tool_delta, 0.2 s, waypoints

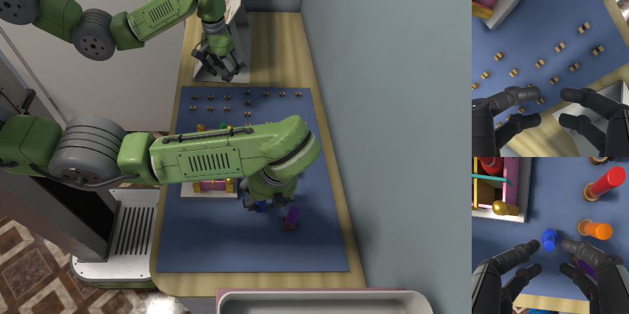R 79 587 281, -2 99 14, 99 0 16, 26, tips 18 -21 147, 18 22 146, -18 20 147, -18 -20 147. L -22 571 676, 14 99 0, -76 11 64, 21, tips 18 18 130, 18 -19 131, -18 -19 131, -18 19 131. Base. Camera 1570, 2 83 55, 100 -2 0

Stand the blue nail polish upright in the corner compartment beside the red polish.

R499500505500500500491t500505500i500495500m500494499r500506499 L500500500500500500501t500500500i500500500m500500500r500500500 B500500500
